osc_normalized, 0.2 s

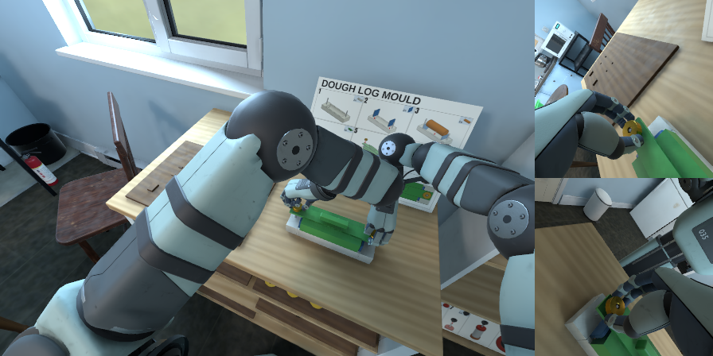R 488 -79 902, 0 1 -100, -99 -13 0, 18, tips 12 22 104, 21 54 106, 5 53 105, -8 34 50. L 493 113 905, 2 0 -100, -4 -100 0, 19, tips 14 -23 104, 20 -54 105, 5 -55 105, -8 -34 50. Base. Head 24 47. Camera 129 32 1400, 62 28 -73, 41 -91 0

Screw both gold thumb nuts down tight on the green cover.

[-0.005, 0.001, 0.000, -0.001, 0.002, -0.423, 0.92, 0.001, -0.006, 0.001, 0.000, 0.000, 0.000, 0.003, 0.007, 0.000, 0.000, 0.000, -0.009, 0.001, 0.002, 0.001, 0.009, 0.006, -0.423, 0.90, 0.000, 0.000, 0.000, 0.000, 0.000, 0.000, 0.000, 0.000, 0.000, 0.000, 0.000, -0.009, 0.000, 0.000, 0.000, 0.000, 0.000]
